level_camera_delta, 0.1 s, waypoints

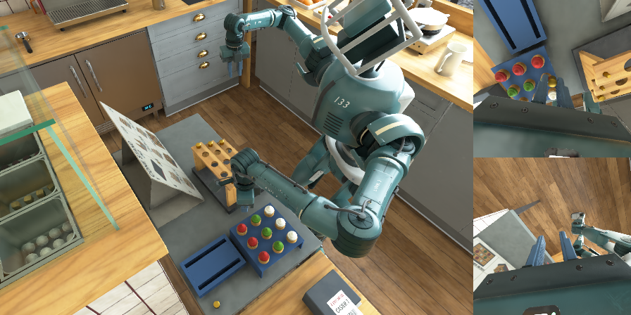R -17 748 1074, -1 100 0, 95 1 31, 29. L 13 813 484, 0 100 0, -2 0 100, 17. Base. Camera 966, -1 77 64, 100 1 0

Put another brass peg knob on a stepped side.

R500500500500500499500 L500476568501480500483 B500500500
